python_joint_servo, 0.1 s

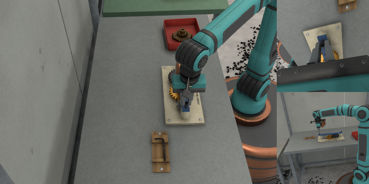R joints -51 -3 103 -1 80 133, 422 437 109, 0 -1 -100, 99 13 0, 12. Camera 469 1198 971, 11 -67 -73, -99 -13 -4
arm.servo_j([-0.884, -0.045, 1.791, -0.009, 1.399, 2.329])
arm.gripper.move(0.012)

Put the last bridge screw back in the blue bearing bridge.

arm.servo_j([-0.885, -0.043, 1.802, -0.010, 1.387, 2.329])
arm.gripper.move(0.000)
